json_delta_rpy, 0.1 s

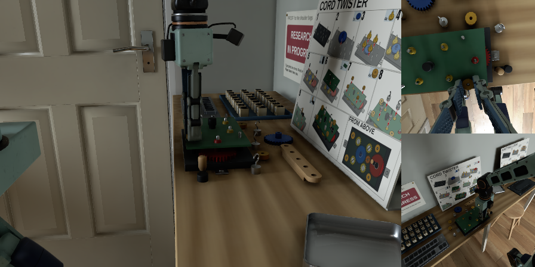R 433 47 66, -1 0 -100, 15 -99 0, 22. Base. Camera 401 -610 261, 7 95 -30, 100 -8 -2

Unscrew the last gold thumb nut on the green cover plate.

{"arm": {"rotation": {"roll": -0.1, "pitch": -0.1, "yaw": 12.0}, "grip": 0.10}}
